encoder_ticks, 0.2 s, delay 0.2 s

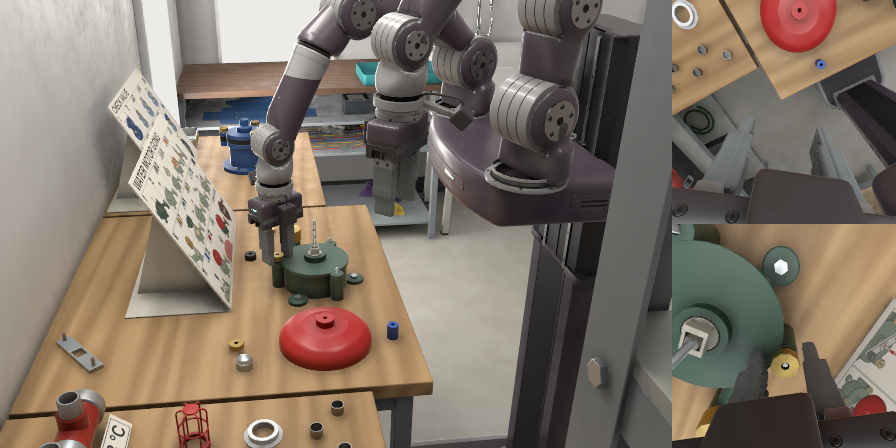R joints -24 44 32 74 0 29 -101, 460 -8 929, 0 0 -100, 82 57 0, 35. L joints 22 -9 19 127 1 42 -61, 291 279 1160, 1 -1 -100, -62 -78 0, 54. Torso joints 831. Base. Camera 472 1157 1545, -10 -90 -43, -99 11 -1
1773,2551,2415,2890,2051,2380,898,35,2295,1947,2267,3499,2059,2525,1358,54,831,0,0,2048

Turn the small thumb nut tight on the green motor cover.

1773,2551,2416,2890,2049,2377,904,0,2295,1947,2267,3498,2059,2525,1358,54,831,0,0,2048
